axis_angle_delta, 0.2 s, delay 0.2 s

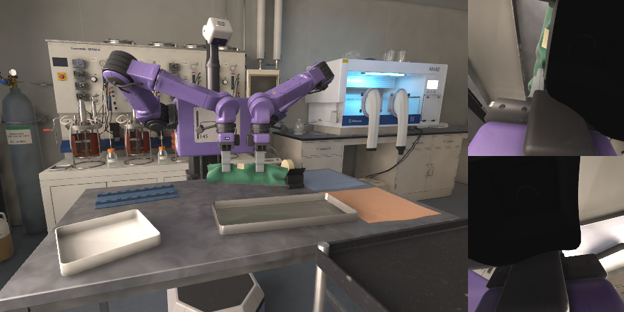R 356 -25 116, 1 0 -100, 98 -19 1, 12. L 383 88 113, -1 0 -100, -98 22 1, 13. Base. Camera 1182 -243 330, -94 28 -20, 29 96 0

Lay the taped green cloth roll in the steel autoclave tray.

right position: 4.1 1.3 0.4; rotation: 0.16 0.09 0.98 2.8; gripper: 0.7
left position: 3.9 1.3 0.6; rotation: -0.06 -0.18 0.98 2.4; gripper: 0.8
